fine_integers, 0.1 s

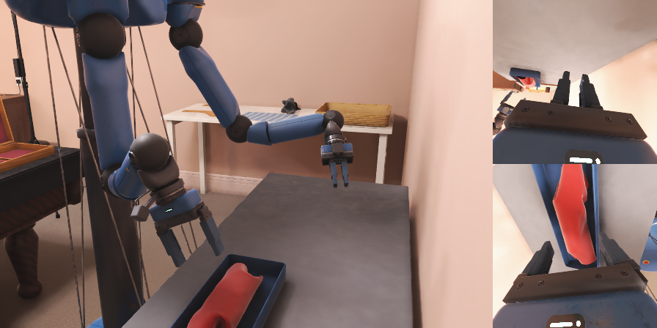R 445 -439 148, 42 1 -91, -91 -4 -42, 86. L 634 136 132, 26 -66 -70, 96 28 10, 22. Base. Camera 815 -1121 568, -35 89 -29, 93 36 -1
44461,-43917,14762,-20180,19393,-4317,8624,63406,13607,13213,14866,18993,-5025,2160,0,0,0

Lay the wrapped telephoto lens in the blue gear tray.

done
